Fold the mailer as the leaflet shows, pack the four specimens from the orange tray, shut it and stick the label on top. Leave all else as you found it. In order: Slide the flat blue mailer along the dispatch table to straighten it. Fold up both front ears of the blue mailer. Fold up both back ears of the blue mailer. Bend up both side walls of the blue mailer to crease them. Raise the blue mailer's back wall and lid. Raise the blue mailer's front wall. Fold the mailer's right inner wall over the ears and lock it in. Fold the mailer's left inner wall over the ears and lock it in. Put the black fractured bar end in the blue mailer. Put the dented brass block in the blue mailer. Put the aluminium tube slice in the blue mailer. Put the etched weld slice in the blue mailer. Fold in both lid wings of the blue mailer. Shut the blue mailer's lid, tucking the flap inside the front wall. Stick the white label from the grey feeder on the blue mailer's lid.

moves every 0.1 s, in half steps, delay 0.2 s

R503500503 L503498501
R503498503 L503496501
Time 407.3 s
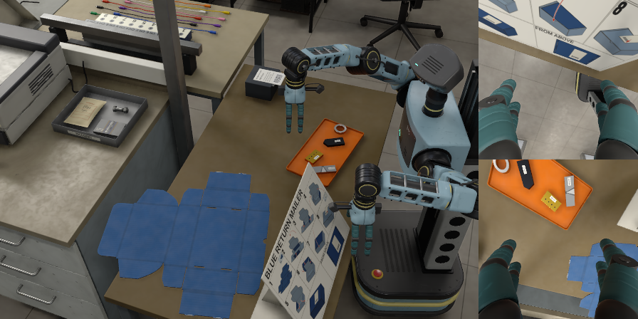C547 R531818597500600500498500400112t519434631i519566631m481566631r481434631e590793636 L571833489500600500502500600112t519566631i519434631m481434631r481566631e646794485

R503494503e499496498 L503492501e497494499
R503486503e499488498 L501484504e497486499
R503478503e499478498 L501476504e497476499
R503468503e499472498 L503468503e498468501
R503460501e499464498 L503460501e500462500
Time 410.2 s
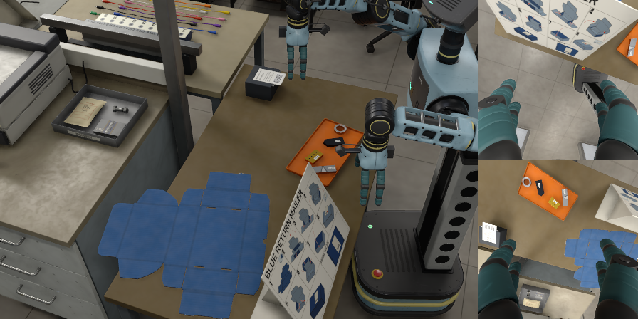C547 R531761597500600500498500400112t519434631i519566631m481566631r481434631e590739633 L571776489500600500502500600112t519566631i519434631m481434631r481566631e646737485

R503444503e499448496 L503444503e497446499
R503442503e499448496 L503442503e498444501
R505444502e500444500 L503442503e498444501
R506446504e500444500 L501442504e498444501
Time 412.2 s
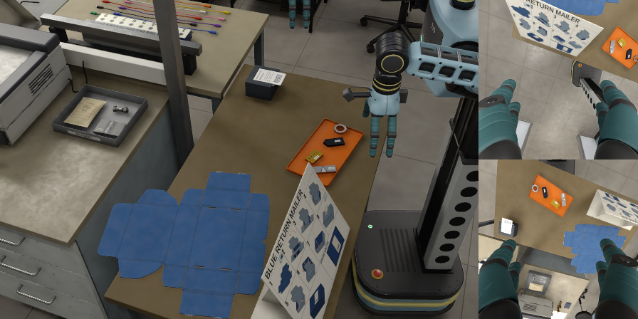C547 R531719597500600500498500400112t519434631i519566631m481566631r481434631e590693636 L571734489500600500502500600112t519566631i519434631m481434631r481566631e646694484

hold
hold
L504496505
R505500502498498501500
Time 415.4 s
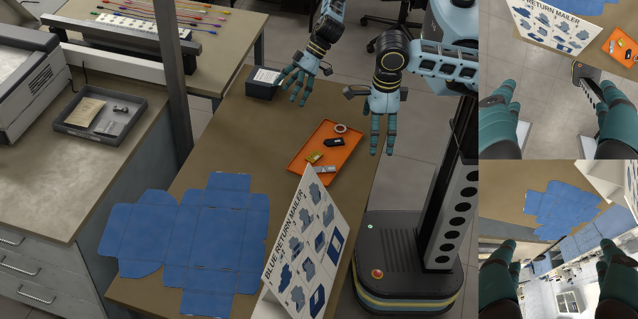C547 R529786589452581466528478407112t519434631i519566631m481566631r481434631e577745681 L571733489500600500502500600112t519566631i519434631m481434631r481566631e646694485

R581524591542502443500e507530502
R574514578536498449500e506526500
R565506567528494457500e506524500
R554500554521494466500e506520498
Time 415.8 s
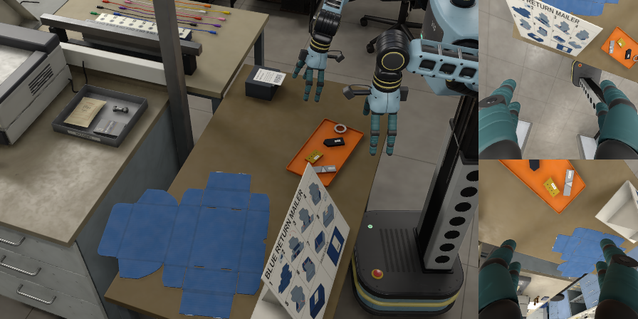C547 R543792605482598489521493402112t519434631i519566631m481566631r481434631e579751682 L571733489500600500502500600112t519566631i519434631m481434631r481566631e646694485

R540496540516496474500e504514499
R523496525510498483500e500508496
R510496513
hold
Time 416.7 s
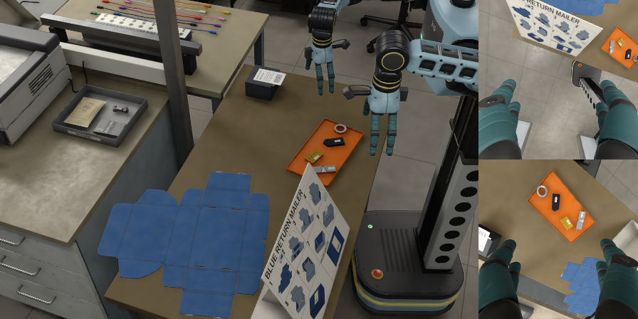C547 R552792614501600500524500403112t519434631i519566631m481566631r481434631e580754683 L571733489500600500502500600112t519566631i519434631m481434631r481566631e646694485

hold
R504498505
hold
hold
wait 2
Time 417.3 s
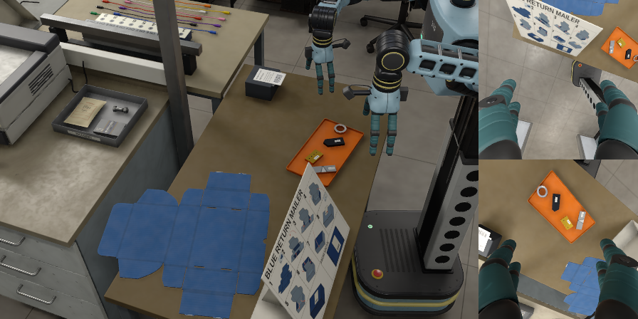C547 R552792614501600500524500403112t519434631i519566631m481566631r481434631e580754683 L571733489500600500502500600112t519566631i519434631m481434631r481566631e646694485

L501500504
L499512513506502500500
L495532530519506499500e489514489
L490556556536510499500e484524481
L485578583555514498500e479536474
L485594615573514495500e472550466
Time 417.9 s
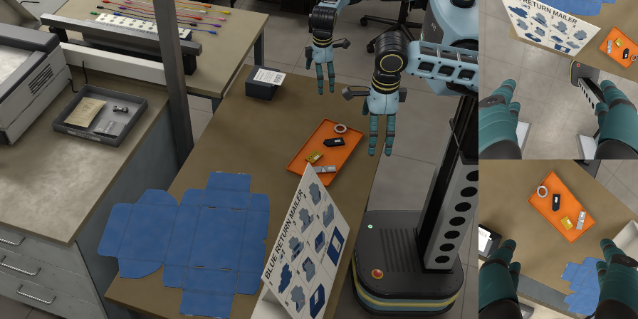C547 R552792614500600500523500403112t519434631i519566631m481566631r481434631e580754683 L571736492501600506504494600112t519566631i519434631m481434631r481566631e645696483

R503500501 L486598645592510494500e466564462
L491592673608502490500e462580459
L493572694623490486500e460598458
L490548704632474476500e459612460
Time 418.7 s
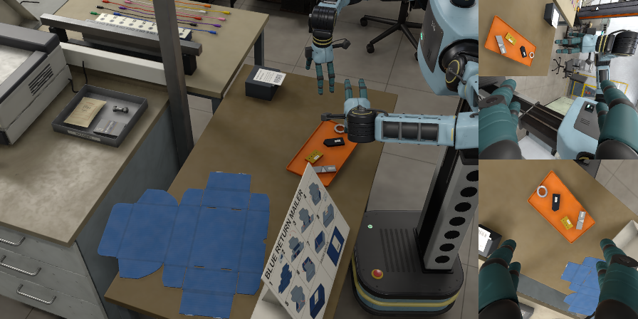C547 R552792614500600500523500403112t519434631i519566631m481566631r481434631e580754683 L564758551500521598482404521112t519566631i519434631m481434631r481566631e633725472

L370532551562406383500
L373550520543414375500e473564508
L385564498534420373500e469546510
L408574485529424371500
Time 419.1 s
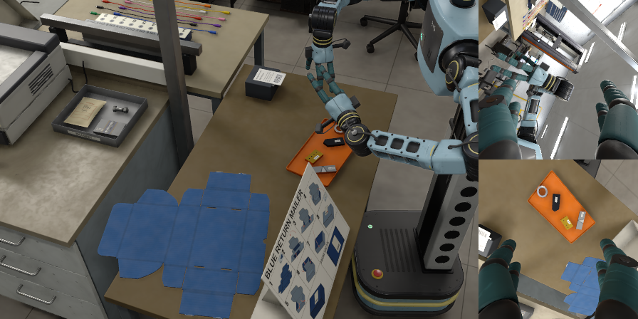C547 R552792614500600500523500403112t519434631i519566631m481566631r481434631e580754683 L541761563451496587434436461112t519566631i519434631m481434631r481566631e628742472

L439582481524426370500
L474586482520430372500
L512588487516434376500e460522514
L545584489510438382500e458514514
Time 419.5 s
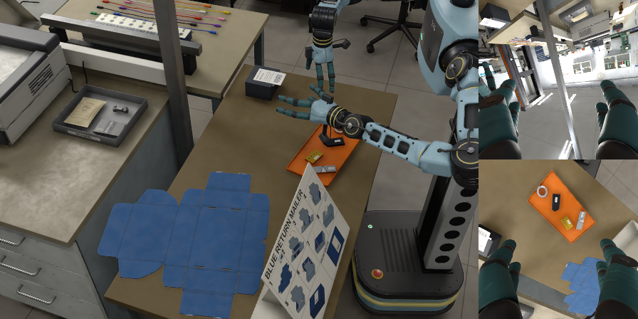C547 R552792614500600500523500403112t519434631i519566631m481566631r481434631e580754683 L528773560429527565431491429112t519566631i519434631m481434631r481566631e623747474

L571574489500442390500e456510515
L590562488492448398500e456508515
L602546486484454405500e455504516
L609532481478458416500
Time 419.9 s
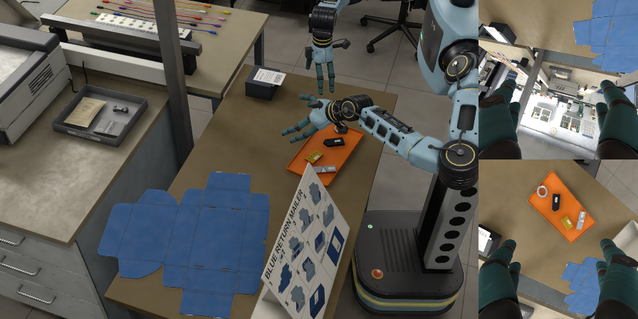C547 R552792614500600500523500403112t519434631i519566631m481566631r481434631e580754683 L535788557443569544469531410112t519566631i519434631m481434631r481566631e617749476

L606516475471464427500
L599504472469470437500
L587494470469476448500
L574490471471482458500e469496514
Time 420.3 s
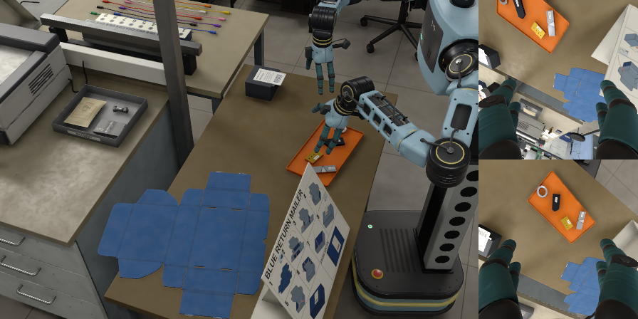C547 R552792614501600500523500403112t519434631i519566631m481566631r481434631e580754683 L553795553474594523507525404112t519566631i519434631m481434631r481566631e611749478

L559488475474486467500
L544488481480490476500
L529490486485494484500
hold
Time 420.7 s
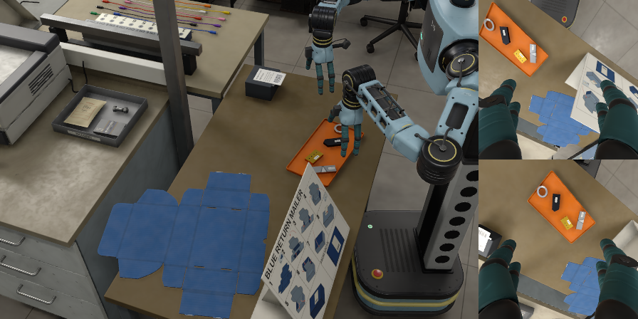C547 R552792614501600500523500403112t519434631i519566631m481566631r481434631e580754683 L566793547495600505521506403112t519566631i519434631m481434631r481566631e607748480

hold
hold
hold
hold
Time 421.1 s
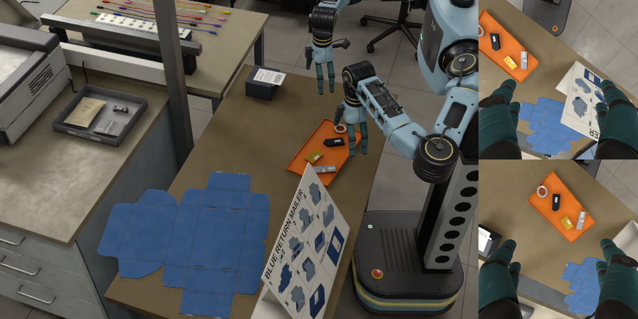C547 R552792614501600500523500403112t519434631i519566631m481566631r481434631e580754683 L568792546500600500523500403112t519566631i519434631m481434631r481566631e606748480

L503498501
L503498503
L505498502
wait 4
B501503499
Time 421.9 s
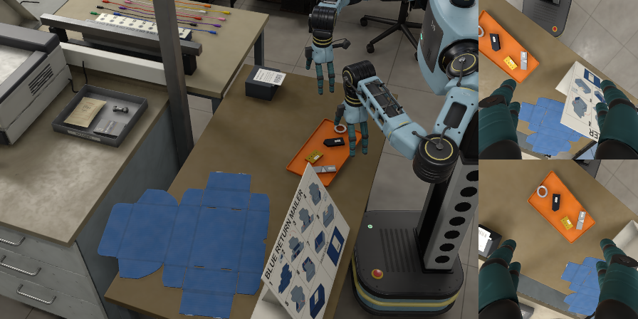C547 R552792614501600500523500403112t519434631i519566631m481566631r481434631e580754683 L569792546500600500523500403112t519566631i519434631m481434631r481566631e606748480

B504508496
B508516493
L499500496 B512523490
B516530487
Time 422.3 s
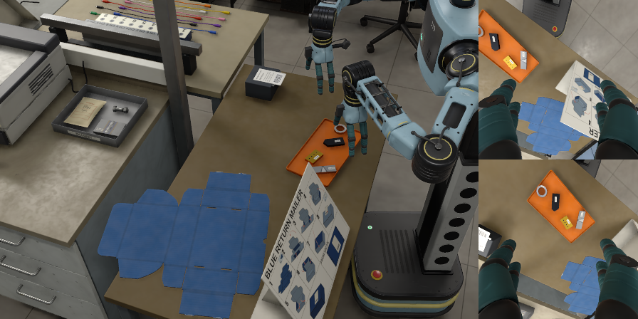C547 R551792613500600500522500403112t519434631i519566631m481566631r481434631e579754680 L567792544500600500522500403112t519566631i519434631m481434631r481566631e603748477

B520536484
B522542482
B525546480
B527551478
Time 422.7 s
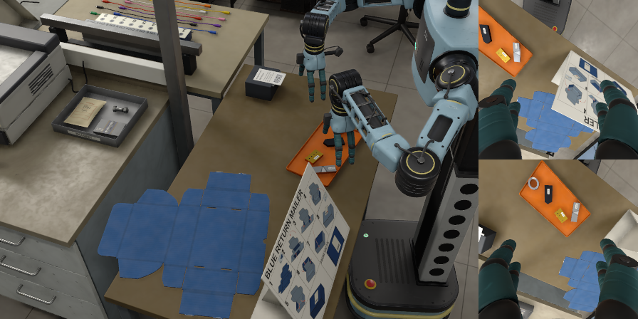C547 R542792602501600500518500402112t519434631i519566631m481566631r481434631e574754669 L555792533500600500518500402112t519566631i519434631m481434631r481566631e589748465

B530555476
B531558474
B533560473
B533561473
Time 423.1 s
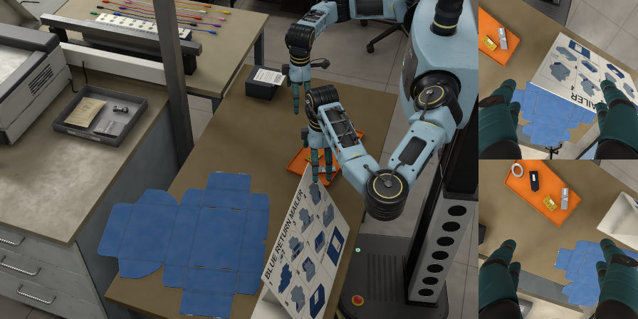C547 R530792587500600500511500401112t519434631i519566631m481566631r481434631e566754652 L537792517500600500511500401112t519566631i519434631m481434631r481566631e566748447

B534562473
B534562472
B533561472
B532559474
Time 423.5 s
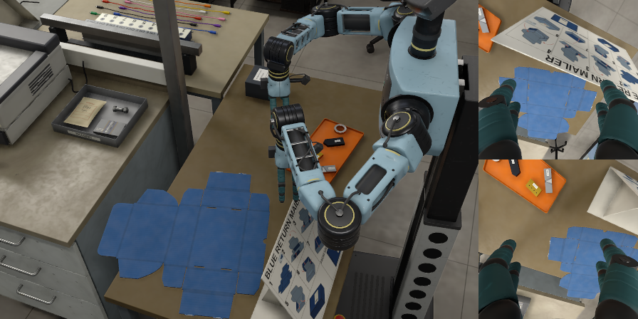C547 R511792569501600500501500400112t519434631i519566631m481566631r481434631e555754633 L512792499500600500501500400112t519566631i519434631m481434631r481566631e538748429

B530557475
B529553477
B527549478
B524544480
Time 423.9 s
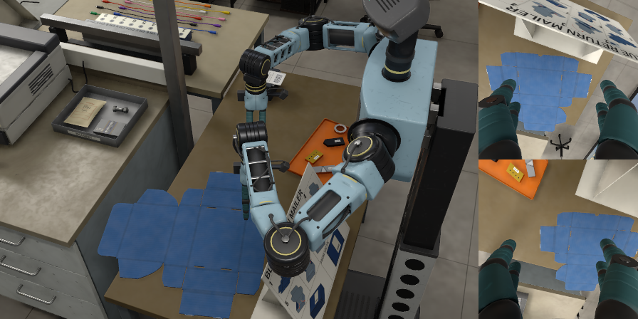C547 R497792557501600500495500400112t519434631i519566631m481566631r481434631e544754616 L493792487501600500495500400112t519566631i519434631m481434631r481566631e511748414

B520539483
B517533486
B514527488
B511520491
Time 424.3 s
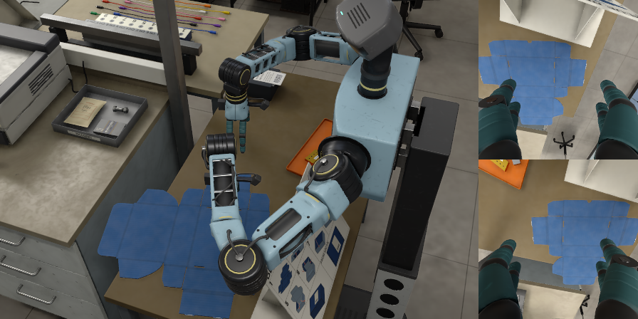C547 R484792548501600500489500401112t519434631i519566631m481566631r481434631e535754605 L477792479501600500489500401112t519566631i519434631m481434631r481566631e491748405

B507513494
B503506498
hold
hold
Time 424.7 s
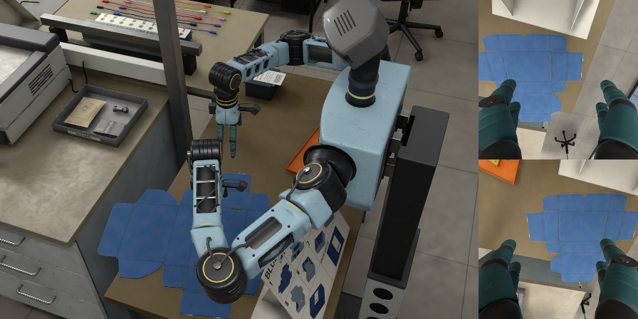C547 R481792546501600500487500401112t519434631i519566631m481566631r481434631e532754601 L472792477501600500487500401112t519566631i519434631m481434631r481566631e484748403

hold
hold
hold
R500502500 L500502500
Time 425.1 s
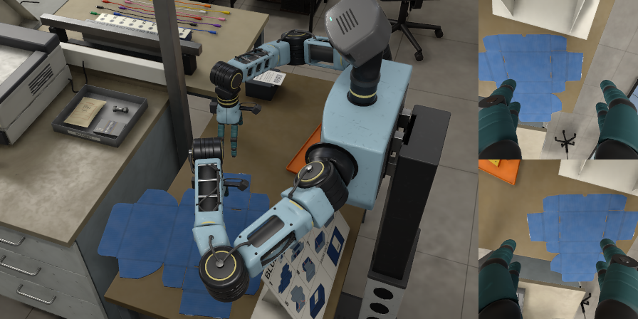C547 R482792547500600500488500401112t519434631i519566631m481566631r481434631e532754601 L473792477500600500487500401112t519566631i519434631m481434631r481566631e485748402

R503510501e500512500 L503510501e499512503
R505526502e500528500 L505526502e499528503
R505544502e500544500 L505544502e498544501
R503560501e500556500 L503558501e500556500
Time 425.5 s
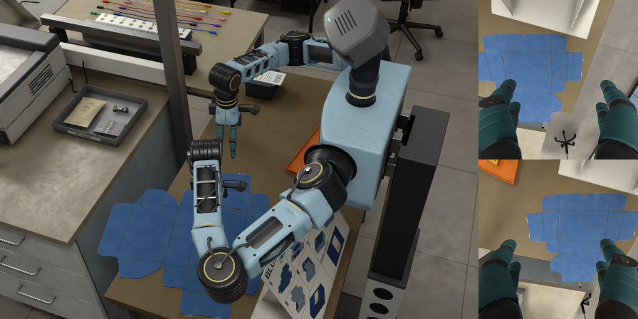C547 R481794546501600500488500401112t519434631i519566631m481566631r481434631e532756601 L472794477500600500487500401112t519566631i519434631m481434631r481566631e484750402

R502564499e500560500 L502564499e500560500
R502564499e502562499 L502564499e500562500
R503556501e500558500 L502558499e501558502
R503552501e500554500 L504552500e499556503
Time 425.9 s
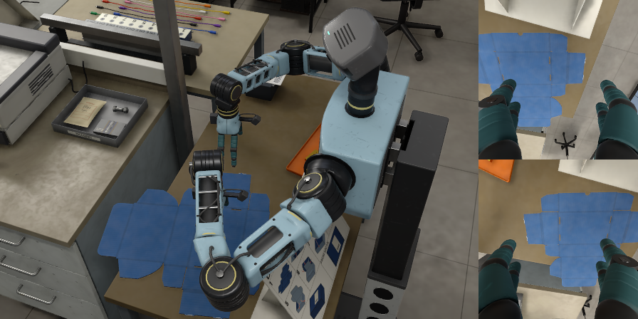C547 R481806546501600500488500401112t519434631i519566631m481566631r481434631e532766601 L472806477501600500487500401112t519566631i519434631m481434631r481566631e485760402

R503552501e500552500 L503550501e499554503
R503550501e500550500 L503550501e499552503
R503546501e500548500 L503546501e499550503
R503534501e497542499 L503534501e497544503
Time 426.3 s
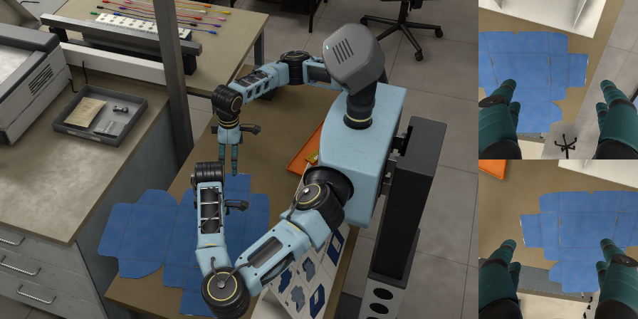C547 R481814546501600500488500401112t519434631i519566631m481566631r481434631e532775601 L473814477500600500487500401112t519566631i519434631m481434631r481566631e485769402

Re497528499 Le495528504
hold
hold
hold
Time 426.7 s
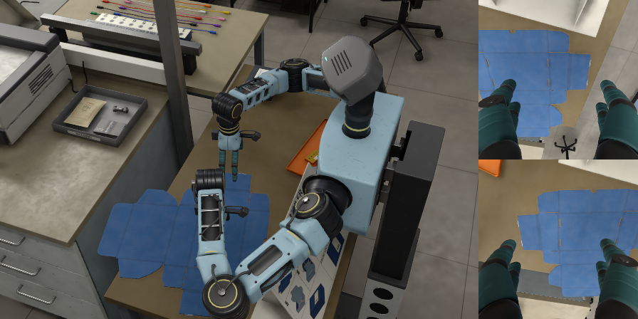C547 R481818547501600500488500401112t519434631i519566631m481566631r481434631e532780601 L472818477500600500487500401112t519566631i519434631m481434631r481566631e484774402

R502544495e501498502 L503544514
R498588490e504512499 L502588527
R497620486e505530491 L504620537
R496630484e507544484 L503630542
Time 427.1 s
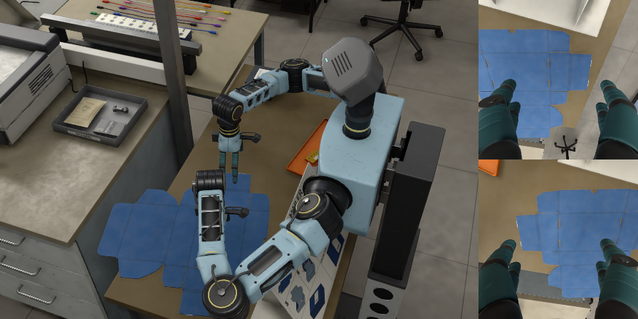C547 R481824546501600500487500401112t519434631i519566631m481566631r481434631e532780601 L473824479501600500488500401112t519566631i519434631m481434631r481566631e484777404

R496632484e508554477 L506632543501500502500
R498632484499498503500e511560472 L506632543
R498632484 L506632543
R498626484 L507626540
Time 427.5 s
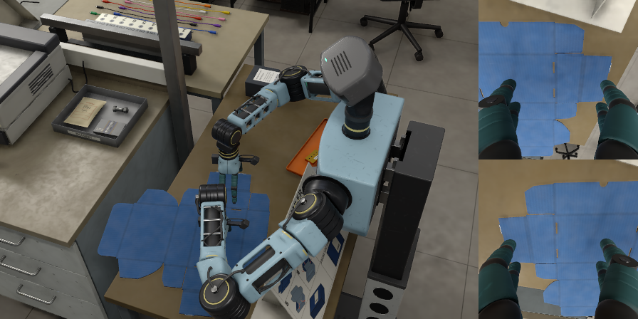C547 R480846543501600500488500401112t519434631i519566631m481566631r481434631e533789597 L473846486501600500488500401112t519566631i519434631m481434631r481566631e483786410

R499588487 L507590529
R502546493 L504548516
hold
hold
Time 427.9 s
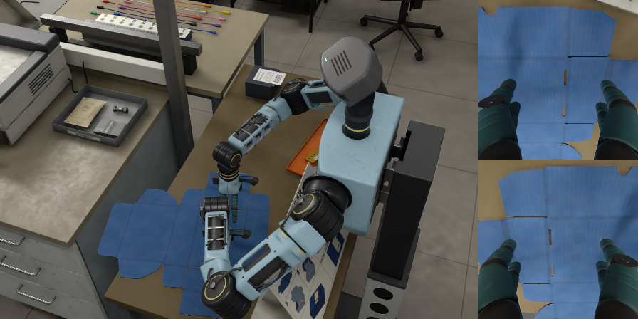C547 R479863541501600500488500401112t519434631i519566631m481566631r481434631e534795593 L473863491501600500488500401112t519566631i519434631m481434631r481566631e483794417

hold
hold
R501522502 L503520501500498500500
R501542502 L503540501
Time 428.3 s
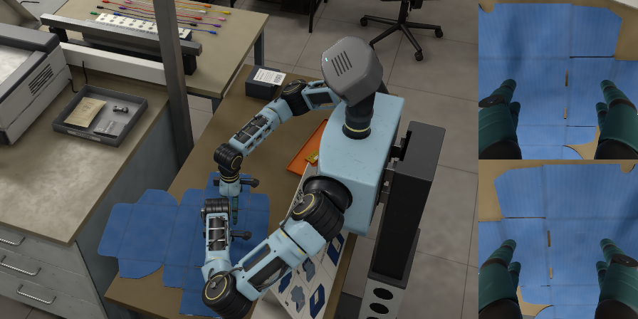C547 R479863541500600500488500401112t519434631i519566631m481566631r481434631e534796593 L473863491500600500488500401112t519566631i519434631m481434631r481566631e483794417

R501550502501500502500 L503550501
R501544502 L503542501
R502532499 L502532499
R502522499 L502522499
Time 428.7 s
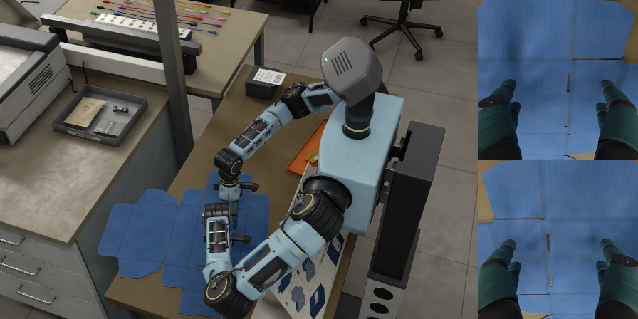C547 R479871541500600500488500401112t519434631i519566631m481566631r481434631e534798591 L473871491500600500488500401112t519566631i519434631m481434631r481566631e484797418

L503512501
R503506501
hold
hold
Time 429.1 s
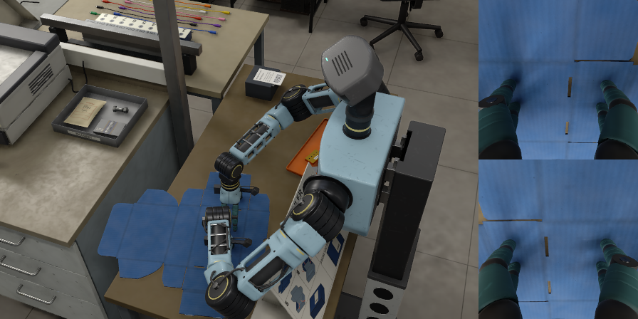C547 R479873541499600500488500401112t519434631i519566631m481566631r481434631e535799590 L473873491500600500488500401112t519567631i519434631m481434631r481567631e485798418

R504506522500506500500 L495504521500504500500
R507506540500510500500 L488504541500508500500
R507506557500514500500 L485504560498512501500r500498501
R508506564500514500500 L483504567498514501500t500498501
R509506565499514498500 L482504569498514501500r500497501
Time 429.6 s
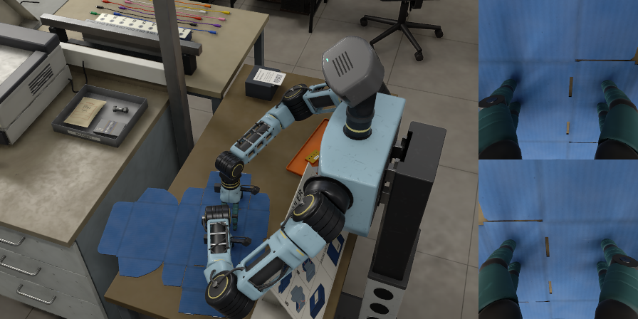C547 R479873545499600500484500401112t518434631i519567631m481567631r481434631e537799593 L472873496500600500485500401112t519567631i519434631m481434631r481568630e483799423

R510506565499514498500i500498501m500498501 L481504567500514500500
R510506563500516500500 L483504567501514502500t500498501m500499500r500497501
R509506561500516500500i500497501 L483504567501514502500i500499500
R509506561500516500500m500497501 L483504567499514503500t500497501
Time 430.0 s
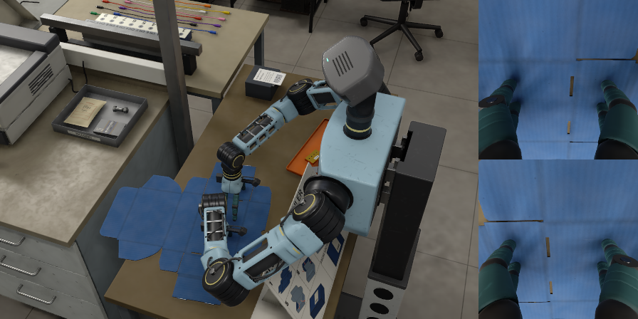C547 R480873554500600500477500403112t518434631i519568630m481567631r481434631e541798599 L469873506501600500478500403112t519567631i519434631m481434631r481567631e481801434

R509506561498514501500 L481504567498516501500r500497502
R509506561500514500500i500497501m500496501 L481504567500516500500
R507506557500514500500i500496501 L484504562500514500500
R506506543t500501501i500496502 L490504545r500497501
